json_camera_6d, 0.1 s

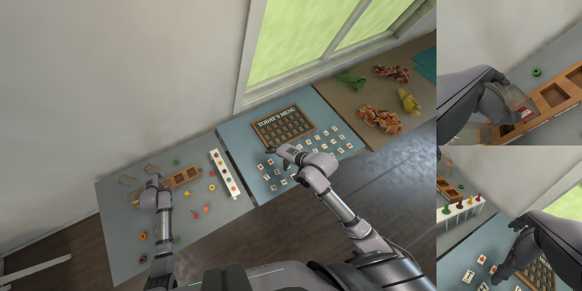R 285 69 722, 0 36 93, -60 -75 29, 96, tips 15 -12 123, 26 105 124, 5 106 125, -16 106 122, -40 102 103. L -335 216 862, 0 36 93, 45 83 -32, 48, tips 16 -14 124, 23 -77 126, 5 -77 125, -12 -43 56, -28 -41 51. Base. Camera 1789, 0 -36 -93
{"right": {"position": [0.285, 0.069, 0.722], "rotation": [-0.803, 0.556, -0.216, -0.596, -0.748, 0.291], "gripper": 0.096, "thumb": [0.015, -0.012, 0.123], "index": [0.026, 0.105, 0.124], "middle": [0.005, 0.106, 0.125], "ring": [-0.016, 0.106, 0.122], "little": [-0.040, 0.102, 0.103]}, "left": {"position": [-0.335, 0.216, 0.862], "rotation": [0.894, -0.418, 0.158, 0.447, 0.834, -0.324], "gripper": 0.048, "thumb": [0.016, -0.014, 0.124], "index": [0.023, -0.077, 0.126], "middle": [0.005, -0.077, 0.125], "ring": [-0.012, -0.043, 0.056], "little": [-0.028, -0.041, 0.051]}, "base": [0.000, 0.000, 0.000]}

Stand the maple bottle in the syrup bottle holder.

{"right": {"position": [0.285, 0.069, 0.721], "rotation": [-0.803, 0.556, -0.216, -0.596, -0.748, 0.291], "gripper": 0.096, "thumb": [0.015, -0.012, 0.123], "index": [0.026, 0.105, 0.124], "middle": [0.005, 0.106, 0.125], "ring": [-0.016, 0.106, 0.122], "little": [-0.040, 0.102, 0.103]}, "left": {"position": [-0.334, 0.219, 0.870], "rotation": [0.894, -0.419, 0.158, 0.447, 0.833, -0.325], "gripper": 0.033, "thumb": [0.018, -0.041, 0.119], "index": [0.022, -0.064, 0.123], "middle": [0.005, -0.064, 0.122], "ring": [-0.012, -0.043, 0.056], "little": [-0.028, -0.041, 0.051]}, "base": [0.000, 0.000, 0.000]}
